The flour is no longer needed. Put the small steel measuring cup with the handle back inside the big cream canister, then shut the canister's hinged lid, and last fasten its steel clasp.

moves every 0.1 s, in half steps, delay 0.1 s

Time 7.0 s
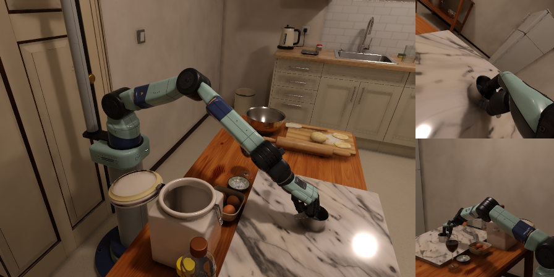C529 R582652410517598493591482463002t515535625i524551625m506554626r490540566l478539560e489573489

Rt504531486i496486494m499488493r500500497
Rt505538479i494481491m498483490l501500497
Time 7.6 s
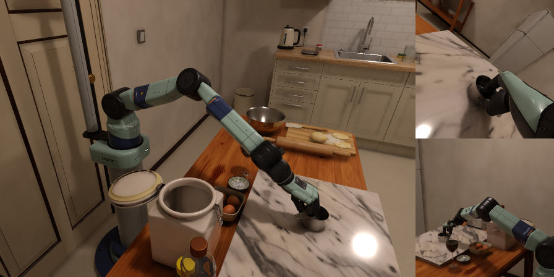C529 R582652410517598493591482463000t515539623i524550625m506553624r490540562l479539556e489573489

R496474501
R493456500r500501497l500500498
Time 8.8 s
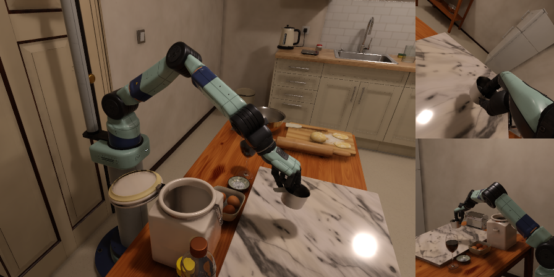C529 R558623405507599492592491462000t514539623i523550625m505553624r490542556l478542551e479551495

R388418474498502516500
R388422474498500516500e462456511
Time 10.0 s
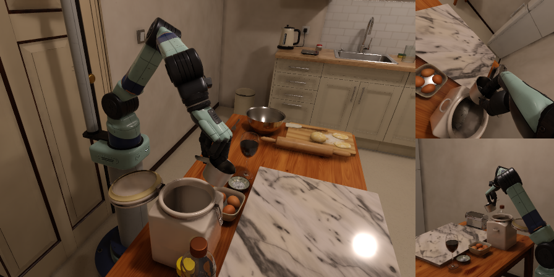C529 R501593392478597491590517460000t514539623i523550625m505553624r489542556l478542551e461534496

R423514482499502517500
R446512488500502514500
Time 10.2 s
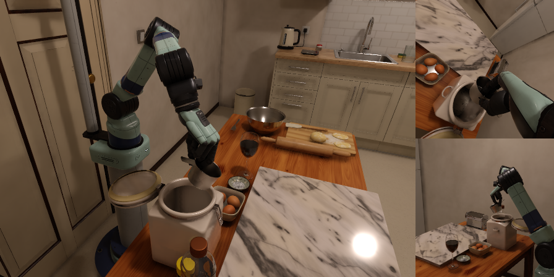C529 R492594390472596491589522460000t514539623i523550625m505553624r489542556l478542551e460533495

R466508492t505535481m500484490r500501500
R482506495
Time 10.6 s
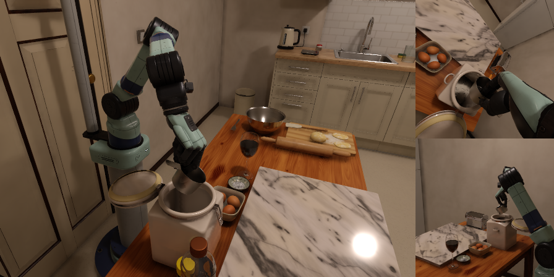C529 R485595388466594492587528459000t514539623i523550625m505553624r490543556l478542551e460534494

hold
hold
hold
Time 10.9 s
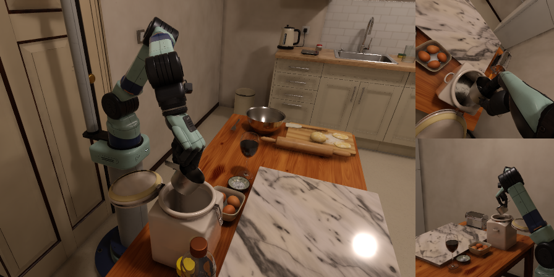C529 R485596388466594492587528459000t514539623i523550625m505553624r490543556l478542551e460534494

R500506500497496499500
R499518498493492500500
R499536498491490501500
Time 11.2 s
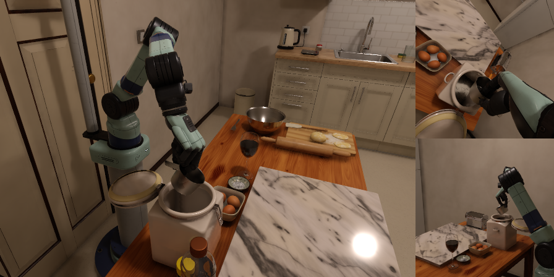C529 R485596388466594491587528459000t514539623i523550625m505553624r490543556l478542551e460533494

R499550498490488499500e506502508
R501564502494492499500
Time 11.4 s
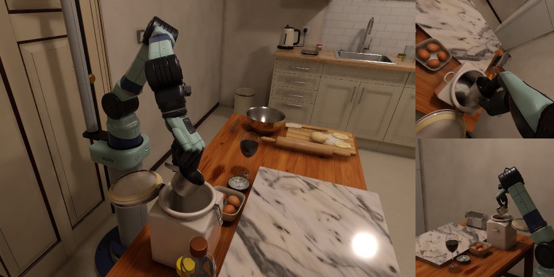C529 R484599388466593487588527462000t514539623i523550625m505553624r490543556l478542551e460533495

R502570503499494498500
R504574507505498497500
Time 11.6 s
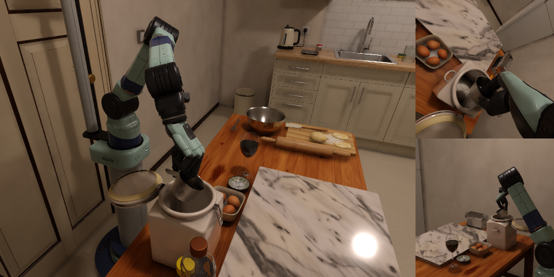C529 R484603388467593485589526463000t514539623i523550625m505553624r490543556l478542551e460533495

R504574507507500496500
R504574507508500494500
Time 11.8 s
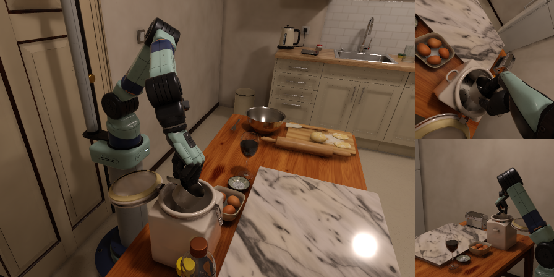C529 R485609388467593486590526464000t514539623i523550625m505553624r490543556l478542551e461534495

R506574506508502494500
R506574506512502492500
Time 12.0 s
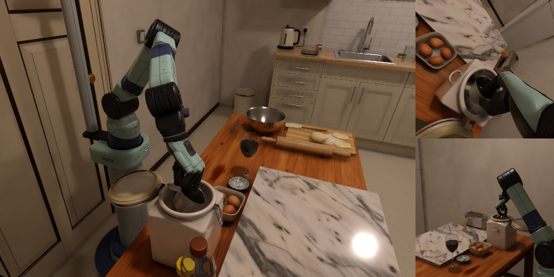C529 R485615389469594488590525465000t514539623i523550625m505553624r490543556l478542551e461535493

R506574506513502491500e512524468
R504572502516502492500e510528462
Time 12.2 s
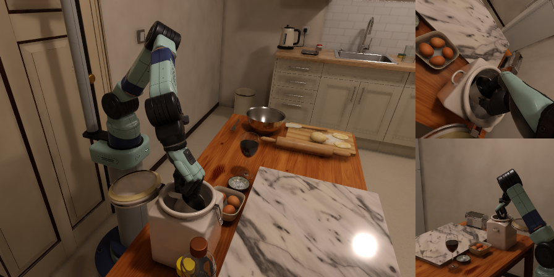C529 R486621389470595490590525465000t514539623i523550625m505553624r490543556l478542551e462537491

R503574501516502492500
R503570498516502494500
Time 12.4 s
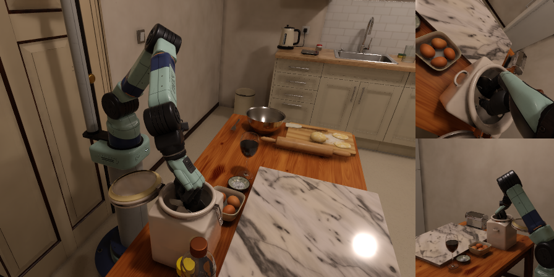C529 R486628390473596496591524466000t514539623i523550625m505553624r490543556l478542551e463540486

R501566497517502496500
R502560496513502498500
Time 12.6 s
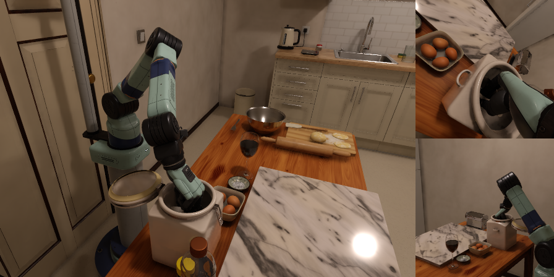C529 R487634390475597500591524466000t514539623i523550625m505553624r490543556l478542551e464542483

R499552496512502499500
R499544496
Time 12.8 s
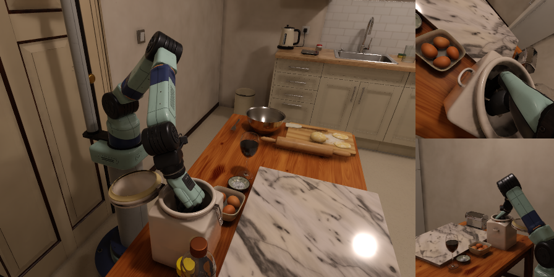C529 R487639390475597504591525467000t514539623i523550625m505553624r490543556l478542551e464545480

R499534498
R500526500t504535482i495480490m499484491
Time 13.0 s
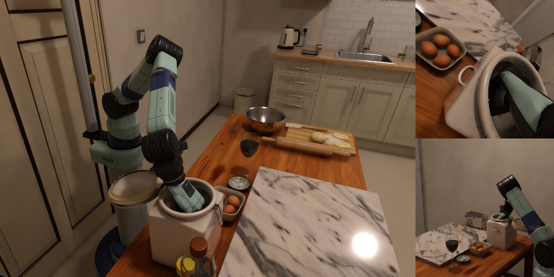C529 R487642390475597506591526467000t514539623i523550625m505553624r490543556l478542551e464546479

R500518500
hold
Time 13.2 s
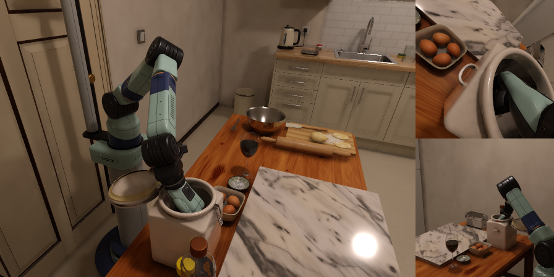C529 R487644390475597507591526467000t514539623i523550625m506553624r490543556l478542551e465547478

R499506498
hold
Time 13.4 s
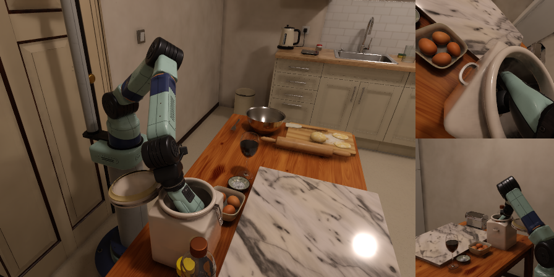C529 R487645390475597507591526467000t513538624i523549625m507552624r490543556l478542551e465547478

R500502500t506535481i495482490
hold
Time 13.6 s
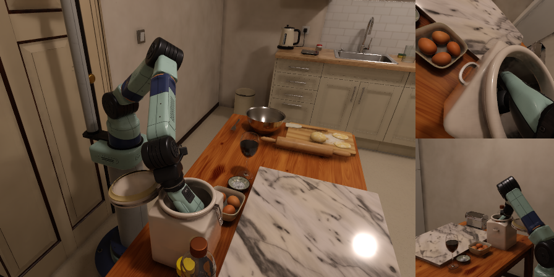C529 R487645389475597507591526467000t513538624i523549625m508552624r490543556l478542551e465547477

hold
hold
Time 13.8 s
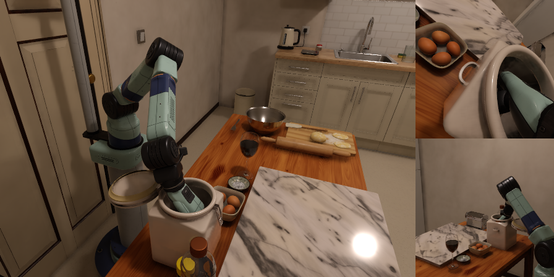C529 R487645389475597507591526467000t513538624i523549625m508552624r490543556l478542551e465547477

hold
hold
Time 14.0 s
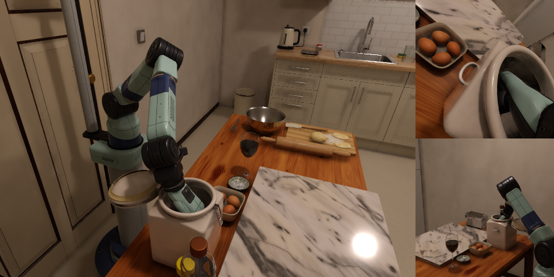C529 R487645389475597507591526467000t513538624i523549625m508552624r490543556l478542551e465547477

hold
hold
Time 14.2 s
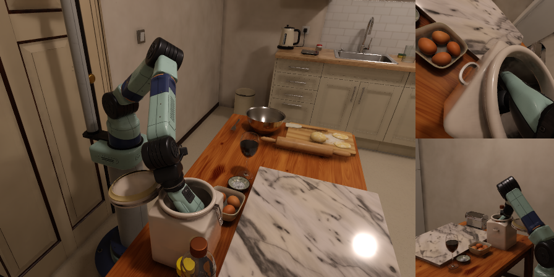C529 R487645389475597507591526467000t513538624i523549625m508552624r490543556l478542551e465547477

Rt507536480m497485491
hold
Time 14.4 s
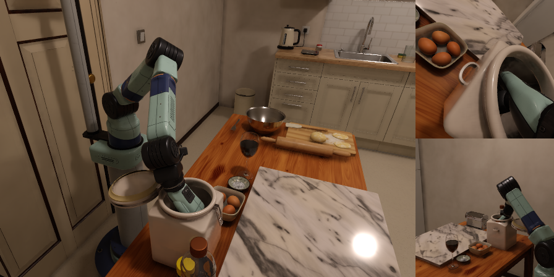C529 R487645389475597507591526467000t513538624i523549625m508552624r490543556l478542551e465547477

hold
hold
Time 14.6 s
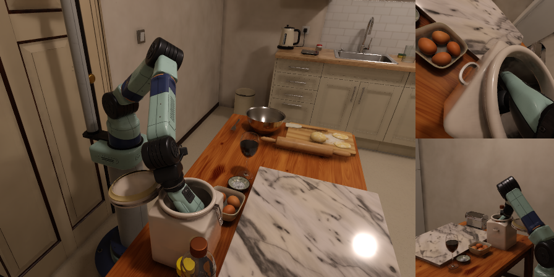C529 R487645389475597507591526467000t513539624i523549625m507552624r490543556l478542551e465547477

hold
hold
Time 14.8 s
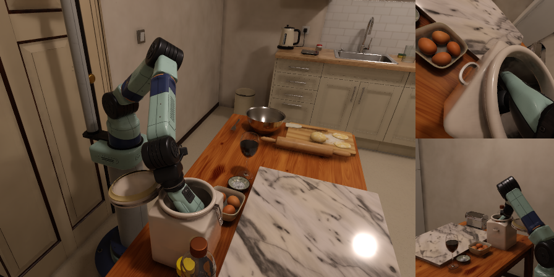C529 R487645389475597507591526467000t513539624i523549625m507552624r490543556l478542551e465547477

hold
hold
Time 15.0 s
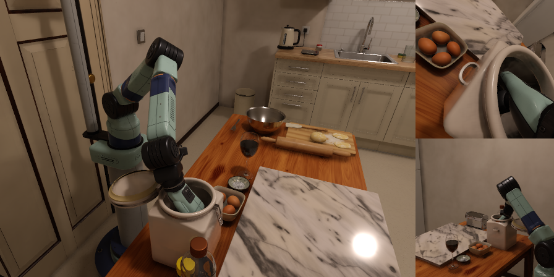C529 R487645389475597507591526467000t513539624i523549625m507552624r490543556l478542551e465547477

hold
hold
